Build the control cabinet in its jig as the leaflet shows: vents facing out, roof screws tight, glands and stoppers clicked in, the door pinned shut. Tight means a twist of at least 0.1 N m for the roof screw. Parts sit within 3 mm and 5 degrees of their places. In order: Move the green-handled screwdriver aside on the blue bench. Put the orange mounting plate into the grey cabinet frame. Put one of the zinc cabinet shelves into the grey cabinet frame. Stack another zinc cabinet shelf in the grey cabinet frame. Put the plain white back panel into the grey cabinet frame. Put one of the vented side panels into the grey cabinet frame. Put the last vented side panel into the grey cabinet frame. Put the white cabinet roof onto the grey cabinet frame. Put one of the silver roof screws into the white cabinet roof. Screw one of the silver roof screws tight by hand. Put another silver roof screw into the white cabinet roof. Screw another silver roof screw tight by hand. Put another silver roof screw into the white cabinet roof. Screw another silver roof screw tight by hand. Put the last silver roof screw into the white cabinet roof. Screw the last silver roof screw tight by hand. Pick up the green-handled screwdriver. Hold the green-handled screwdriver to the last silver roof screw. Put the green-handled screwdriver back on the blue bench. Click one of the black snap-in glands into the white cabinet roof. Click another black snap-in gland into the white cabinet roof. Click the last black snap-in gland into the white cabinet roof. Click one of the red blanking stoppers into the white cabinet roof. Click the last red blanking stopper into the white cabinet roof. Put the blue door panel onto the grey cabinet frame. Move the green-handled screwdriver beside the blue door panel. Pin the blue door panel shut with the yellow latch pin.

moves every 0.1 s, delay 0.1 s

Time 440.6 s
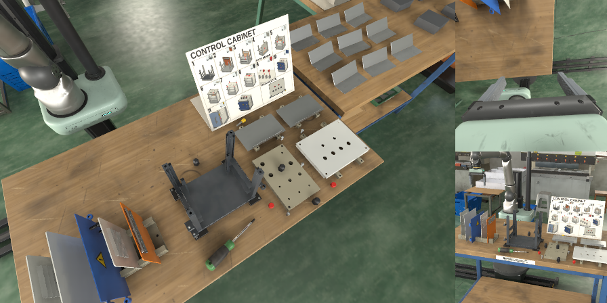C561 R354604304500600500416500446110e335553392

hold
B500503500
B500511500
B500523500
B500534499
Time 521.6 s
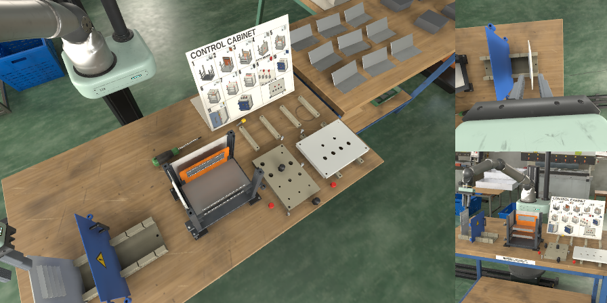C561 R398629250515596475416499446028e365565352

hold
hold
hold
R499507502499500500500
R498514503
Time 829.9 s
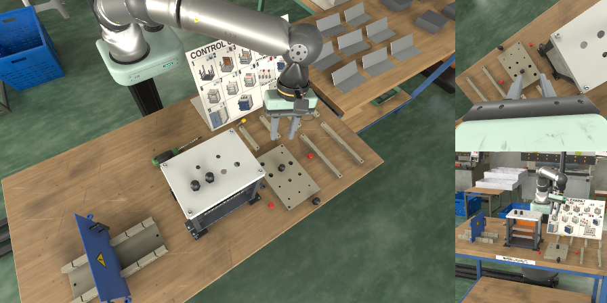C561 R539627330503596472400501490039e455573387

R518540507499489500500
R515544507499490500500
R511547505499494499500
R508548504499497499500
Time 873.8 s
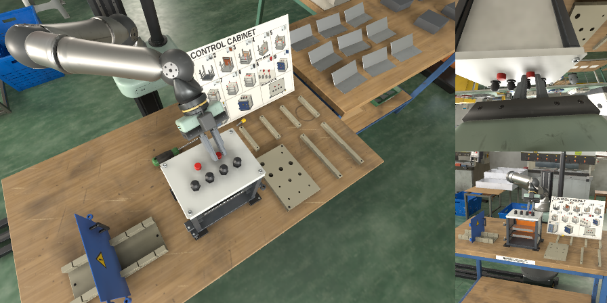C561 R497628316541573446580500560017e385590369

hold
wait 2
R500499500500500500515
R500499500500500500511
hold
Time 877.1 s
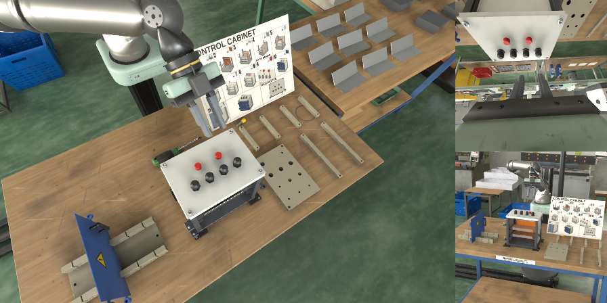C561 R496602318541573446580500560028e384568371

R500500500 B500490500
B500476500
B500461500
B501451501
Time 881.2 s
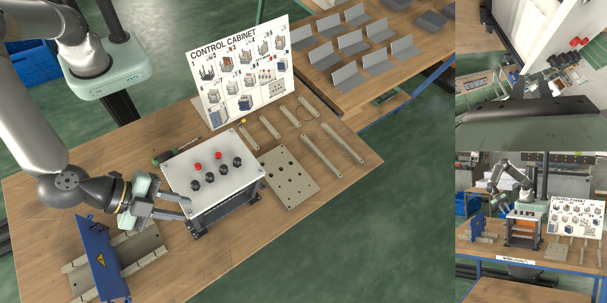C561 R476630281578563500537455581028e381563352

R443513481500497530500
R443505484500500529500
R444499485500503528500
R448492487500505527500
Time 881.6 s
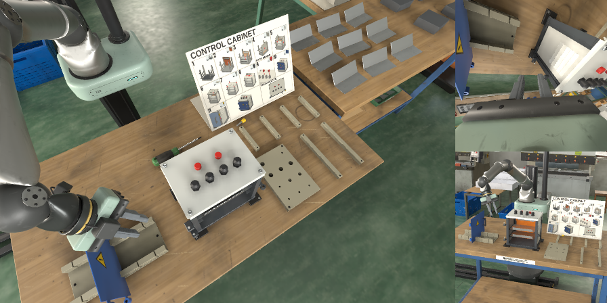C561 R446635272539592503553476581028e389565353

R454487489499505524500
R461486491499506520500
R469485494499506517500
R477487496499504513500
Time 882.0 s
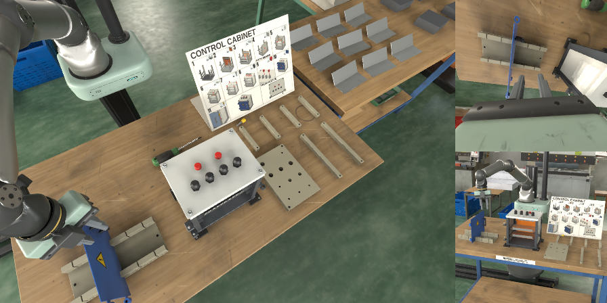C561 R428628268508600500565495576028e394565354

R485491498499503509500
R491495499499502505500
hold
R500500500
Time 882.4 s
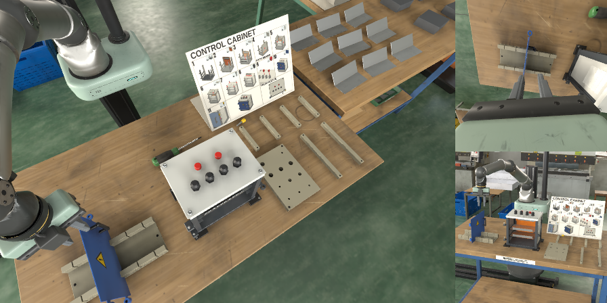C561 R423625268499600498568502573028e395565354

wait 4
R501500501
R502500501
hold
hold
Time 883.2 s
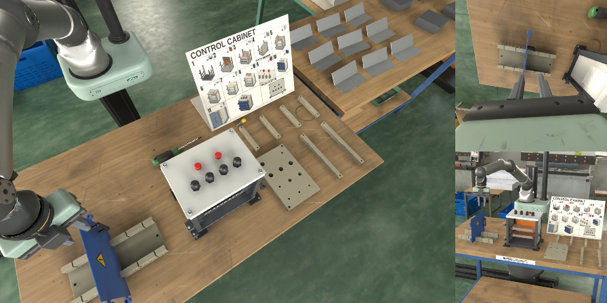C561 R424626268499600498568502574028e395565355

hold
R498505497500504500500
R496510494500509500500
R494515492501513500500
R493517491501514499500
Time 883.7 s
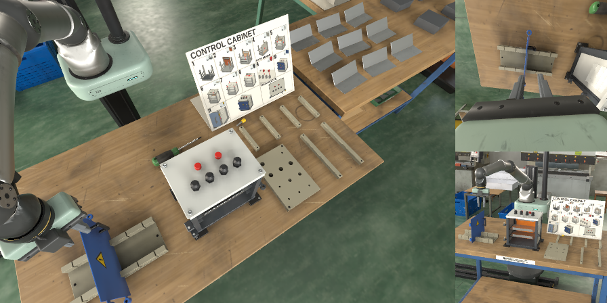C561 R423628267499600499572502569028e395567353

R494515491501512499500
R496510493500509499500
R498506497500505500500
hold
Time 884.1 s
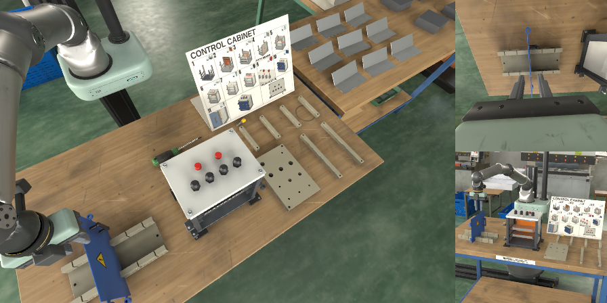C561 R421634263500600500584500555028e395573350

hold
hold
hold
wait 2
R500508499
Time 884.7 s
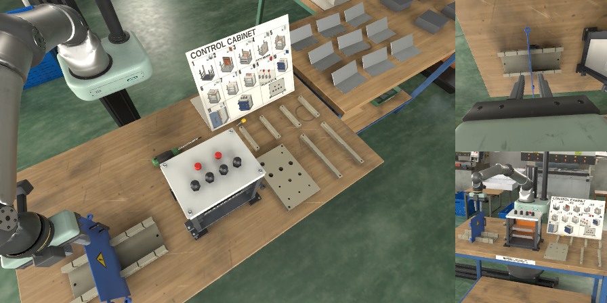C561 R421634263500600500584500554028e395573350

R500517499499500501500
R500522499
R501521499499500501500
R500518499
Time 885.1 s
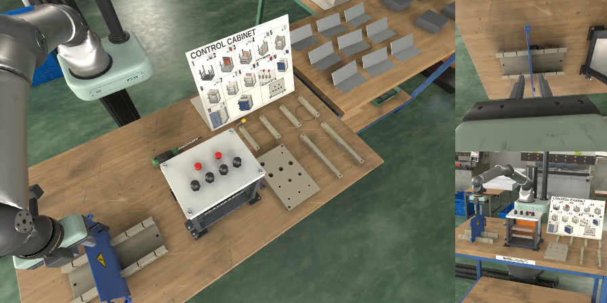C561 R421642263499600499584502554028e395574350

R500513500
R500506500
hold
hold
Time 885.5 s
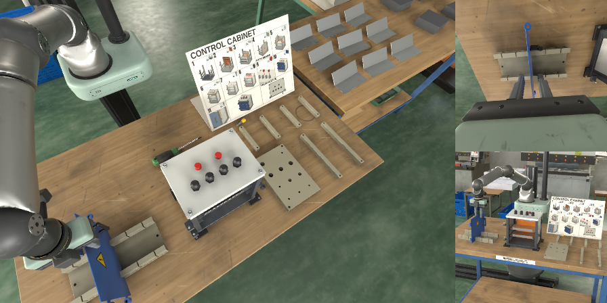C561 R421646262498600499584502554028e396575349

R500500500500500500473
hold
hold
hold
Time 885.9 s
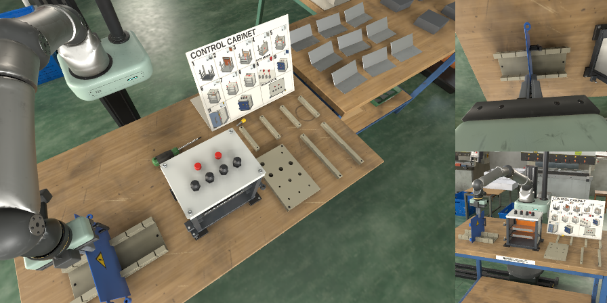C561 R421646263498600499584502554002e396575349

R500500500
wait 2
R500491500
R500481501500499500500
R498475504500494500500
R495476508500487500500
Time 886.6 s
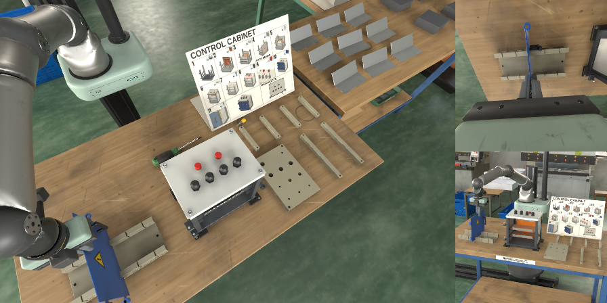C561 R421643263498600499584502554002e396574350

R491482512500477500500
R488492516501472500500
R487498517501472500500
R487498517501472500500e483477512
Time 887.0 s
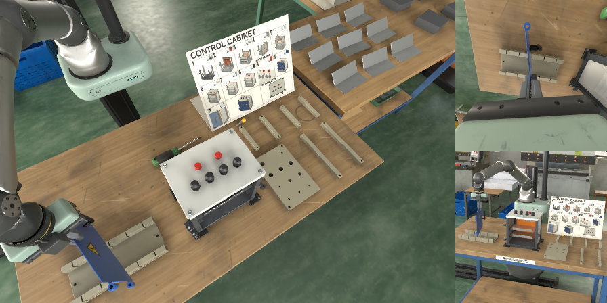C561 R417636268498600499564502577002e393564354

R487497518501471500500
R487498517500471499500
R488499517500471499500
R487499518501471500500
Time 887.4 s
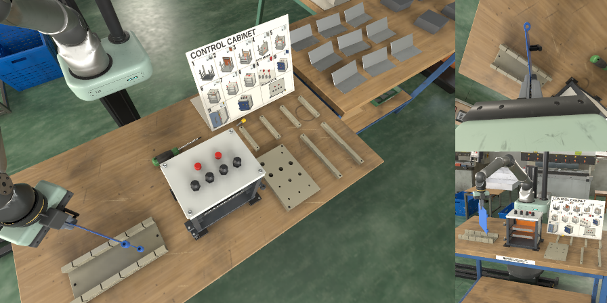C561 R411636275499600499525501597002e386554360

R487501518501471500500
R487503517501471500500
R488504517501471500500
R488506517501471500500
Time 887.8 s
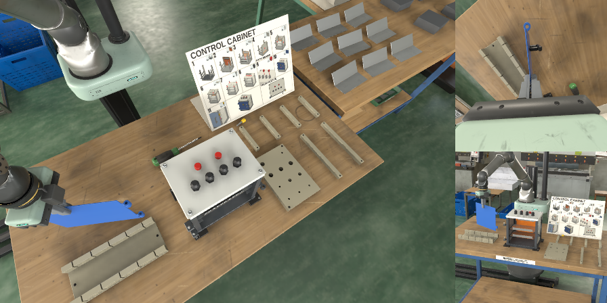C561 R405637284499600500474500597002e378546366

R488510516500474500500
R491515513500479499500
R495517507501488500500
R498517502
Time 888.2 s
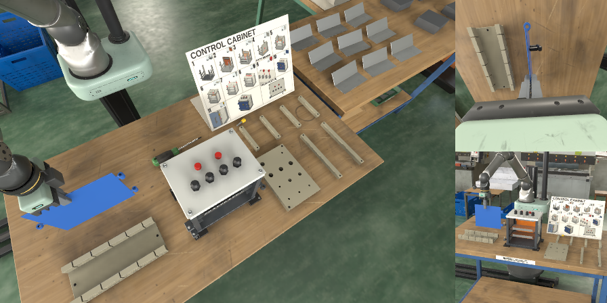C561 R401642291500600500442500581002e374544367

R500514500e497505494
R500509500
hold
hold
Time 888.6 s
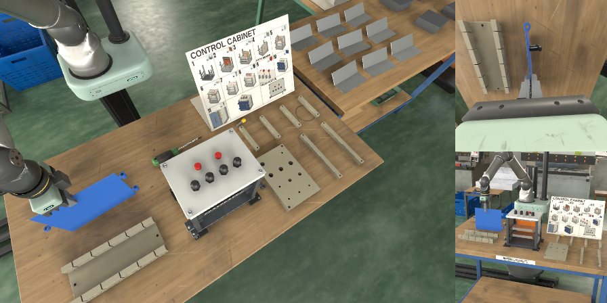C561 R401648291499600500441499581002e374546365

hold
hold
hold
R500500500500500500514
R500500500500500500507
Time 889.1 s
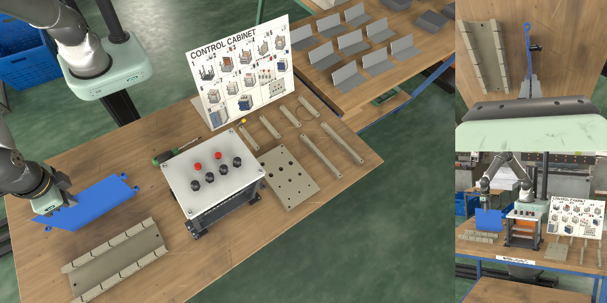C561 R401648291499600500441499581002e374546365

R501501501499500500500
R504501504497500503500
R508501507495500507500
R513500509492500511500
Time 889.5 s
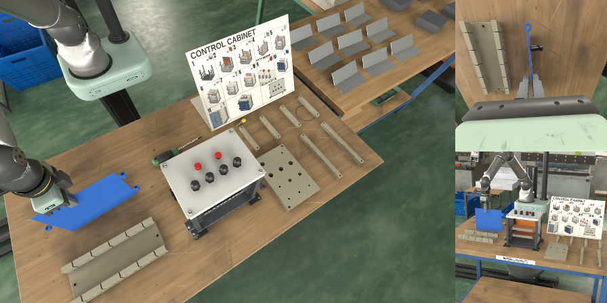C561 R401648291498600498441500581008e375545367

R515500511491500513500
R517500512490500514500
R517500512489500514500
R516499512489500514500
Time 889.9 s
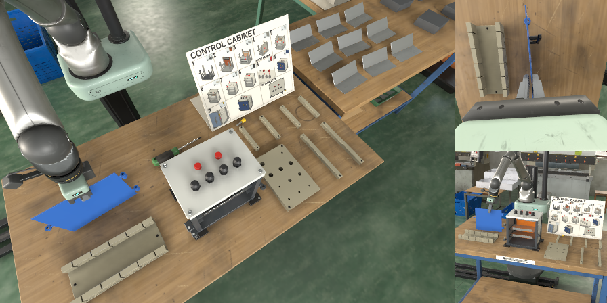C561 R408648296479597486441500581008e387542373

R515499512490500513500
R513500510492500511500
R509500507494500508500
R505500504497500504500
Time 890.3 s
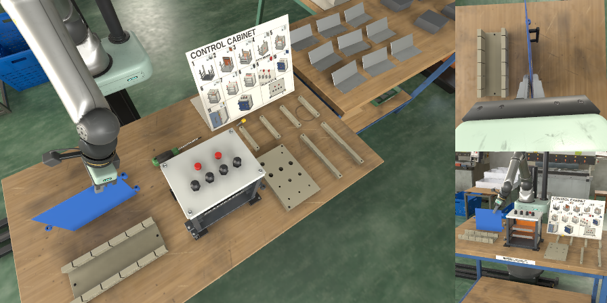C561 R415648301462588472441500581008e400542379

hold
hold
R500500499500500500493
hold
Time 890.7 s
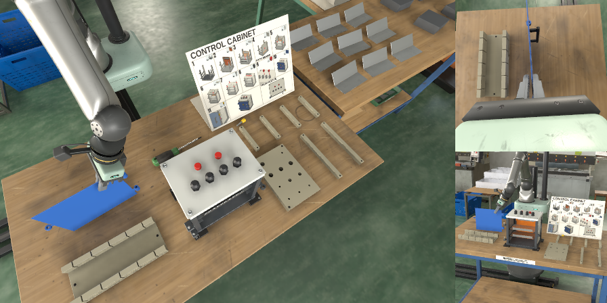C561 R416648302458586469441500581008e402542381

R500500500
hold
hold
R500500500
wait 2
R501494498500499500500
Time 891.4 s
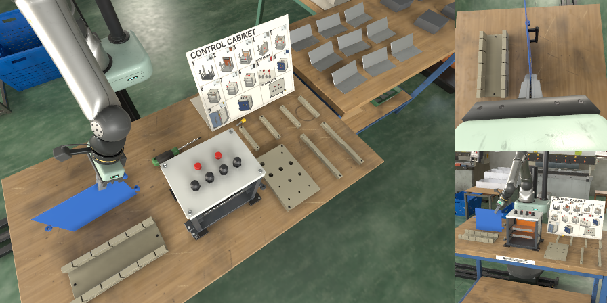C561 R416648302458586470441500581002e402543380

R502486496500497500500
R506478491500494500500
R511475484499490501500
R516478475499485501500
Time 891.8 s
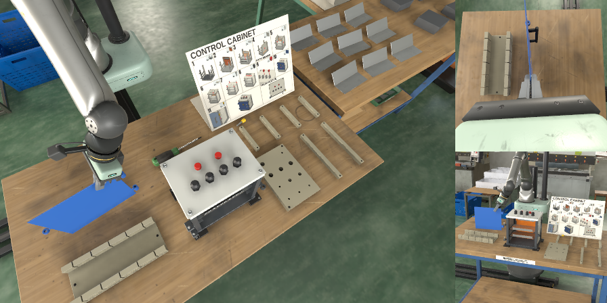C561 R418641299461586467436500576002e400541382

R520482471500481500500
R524487469500479500500
R526492470499479501500
R527496472499479501500e498511484
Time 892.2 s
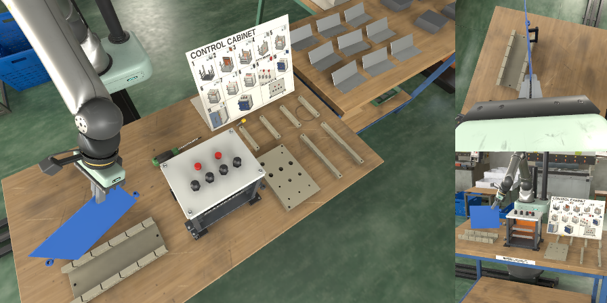C561 R427634286472586457416500554002e399543377

R528498474499479500500
R529499475499479500500
R532500476499479500500
R534500478500479500500
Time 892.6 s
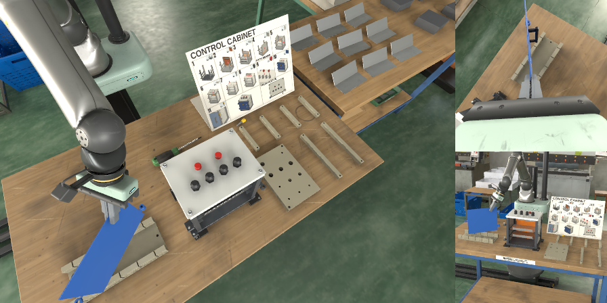C561 R438634275485586451404499529002e398548372

R534500480500479500500
R536500482499479500500
R537501484499479500500
R537501486499479500500
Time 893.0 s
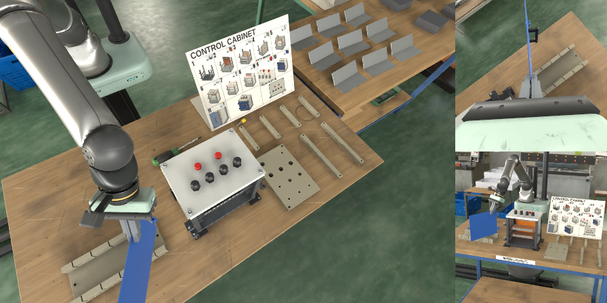C561 R455634265504586449400499492002e399558361

R537500487499480499500
R535500490499482499500
R533501491499483500500
R531500493499484500500
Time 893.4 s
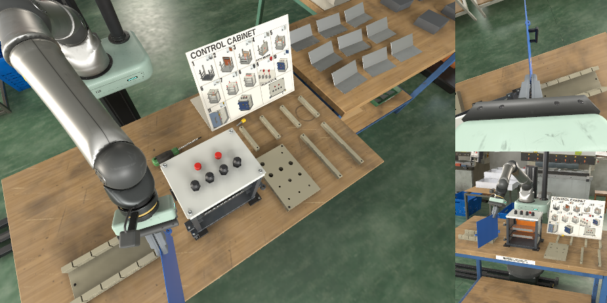C561 R469635260517586452406500466002e401567356

R529500494499486500500
R523499495499489499500
R516500497500492499500
hold
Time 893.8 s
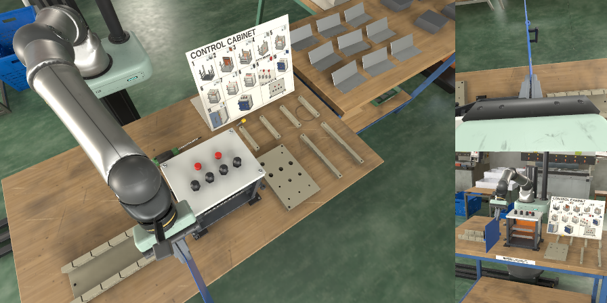C561 R481635257527586457416500446002e407580351

R502499500
hold
hold
hold
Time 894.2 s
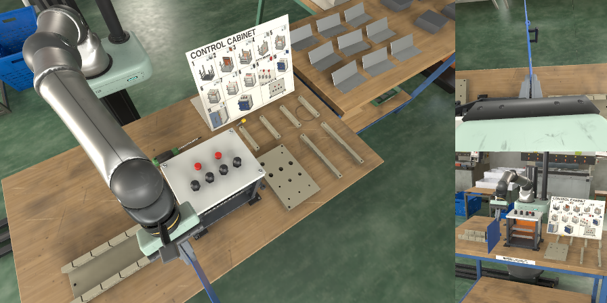C561 R483635257529586458417500444002e408583351

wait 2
R504500503499500499500
R507500507
R509499509
R509500510499499500500
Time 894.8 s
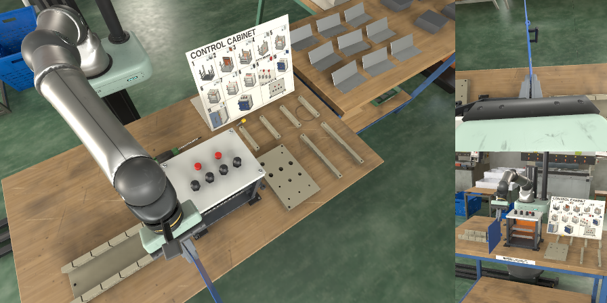C561 R485635259529586457417500444002e409581352

R508500508
R505499506499500499500
R502499503
R500500501
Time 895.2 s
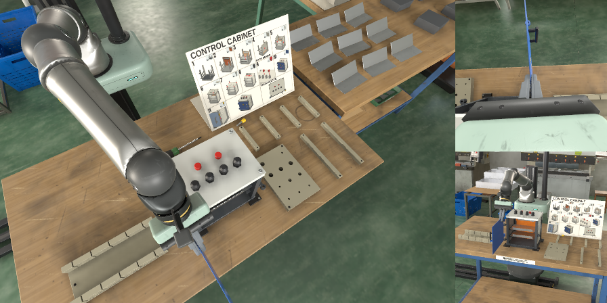C561 R488635262530585457418500443002e409579353

hold
hold
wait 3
R500502499
R500504499500500500500
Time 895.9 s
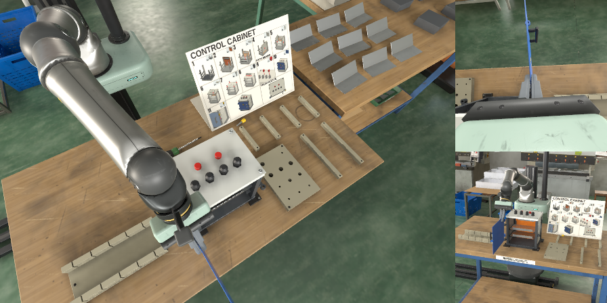C561 R488636262530585457418500443002e409579353

R500505499
R500505500
R500504500499500500500
R500503500
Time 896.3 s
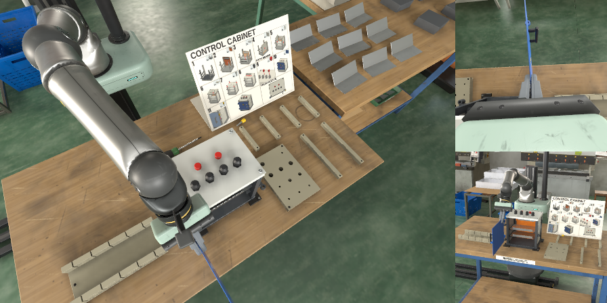C561 R488639262529586457418500443002e409580353

R500501500
hold
hold
hold
hold
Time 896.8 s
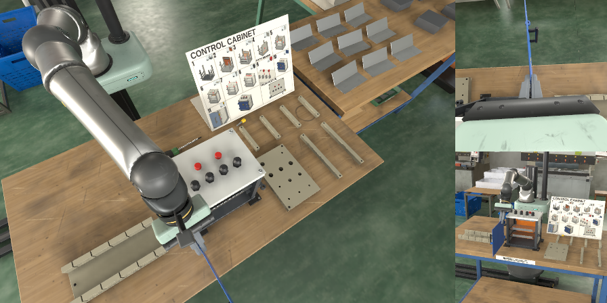C561 R488639262529586457418500443002e409580353

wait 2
R500501499
R500503499
R500504500
R500503500
hold
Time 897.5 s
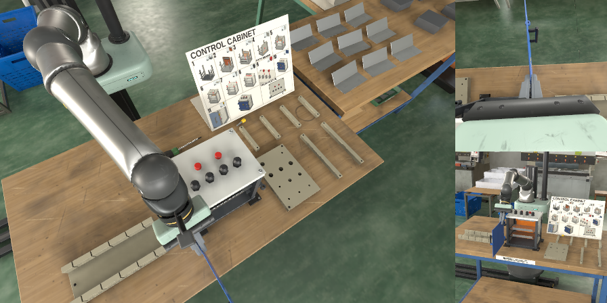C561 R488641262529586457418500443002e409581352

hold
hold
R500500500500500500540
R500500500500500500540
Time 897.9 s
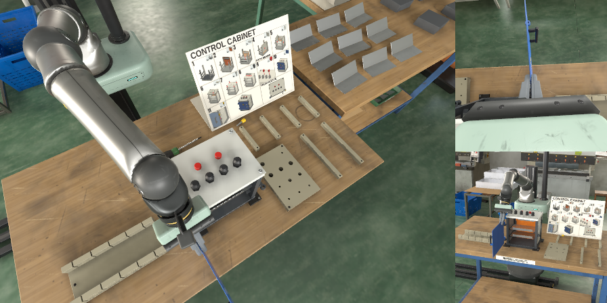C561 R488641262529586457418500443005e409581352

R500500500500500500540
R500500500500500500540
R500501500500500500540
R500501500500500500535
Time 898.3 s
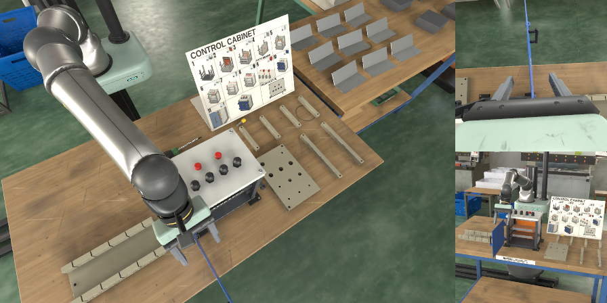C561 R488641262529586457418500443084e409581352

hold
hold
R503498501500501500500
R508496503500503499500
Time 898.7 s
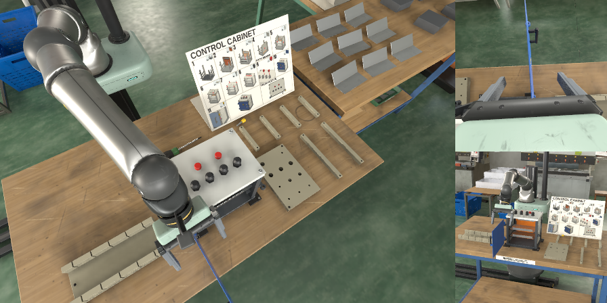C561 R488641262529586457417500444110e410581353

R514493505501504497500
R518491507502506496500
R519490507502507496500
R518491508502506497500
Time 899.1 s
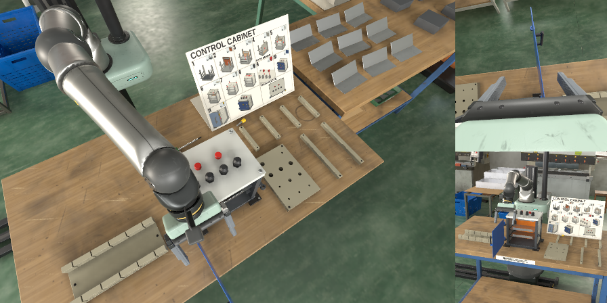C561 R494638264530585457413505450110e413582354

R514493506501504497500
R510497504500501497500
R507498504499498498500
R505498505499496497500
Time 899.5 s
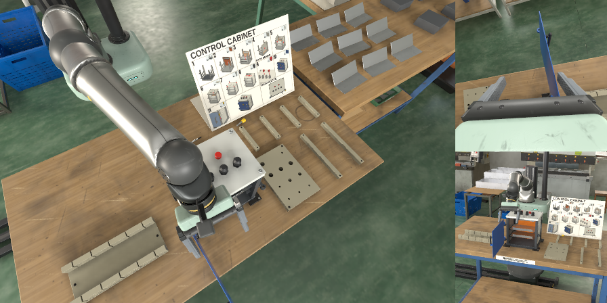C561 R500635266532584456412509454110e418584356

R505498507500495495500
R504497507500494494500e483488494
R504497507500492494500
R503496508500491493500
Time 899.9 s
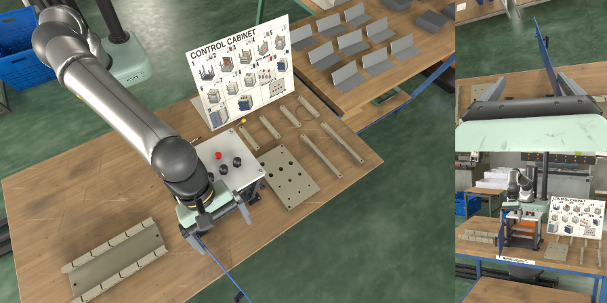C561 R502634269541581459417515447110e413580355

R503496509500491492500
R503496510501491492500
R503496510502491493500
R502497510502491493500
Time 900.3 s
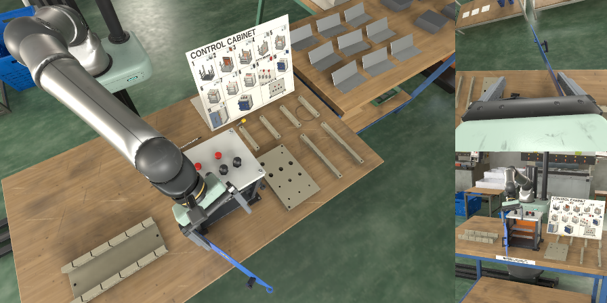C561 R504632274557575467429525435110e402576351

R501497510503491492500
R501496509503491491500
R500496510504491491500
R499496511505490491500
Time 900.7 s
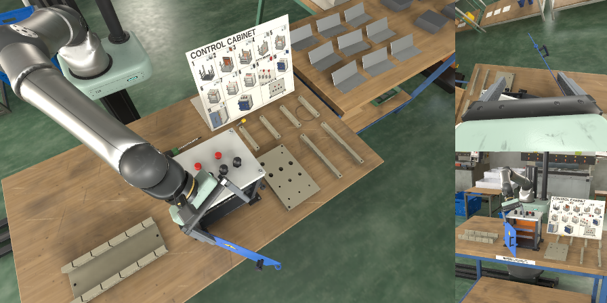C561 R504631278568569477440535428110e395577348

R499496510505490492500
R498497509505490492500
R497496509506490492500
R496497509506490493500
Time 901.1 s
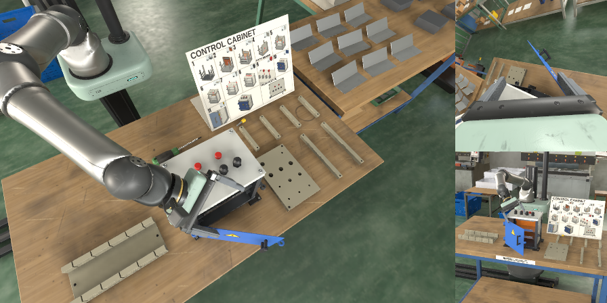C561 R504629282579561493457547423110e387584343

R496497510505489494500
R496498513504489495500
R496498514503489496500
R496499516503488497500
